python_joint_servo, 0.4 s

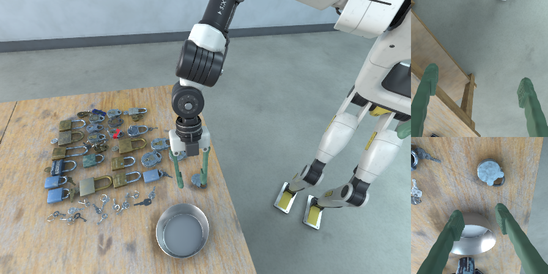R joints -35 127 29 85 -29 21 84, 640 -503 87, 25 23 -94, -69 73 -1, 50. L joints 162 -5 -102 99 -66 39 -162, 430 -58 344, 0 0 -100, 0 100 0, 124. Torso joints 431. Camera 896 -347 655, -57 -28 -78, -51 86 6
right.servo_j([-0.618, 2.219, 0.499, 1.483, -0.513, 0.368, 1.469])
right.gripper.move(0.050)
left.servo_j([2.820, -0.087, -1.782, 1.724, -1.156, 0.682, -2.833])
left.gripper.move(0.124)
torso.move(0.431)

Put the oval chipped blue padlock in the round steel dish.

right.servo_j([-0.598, 2.231, 0.413, 1.444, -0.470, 0.525, 1.167])
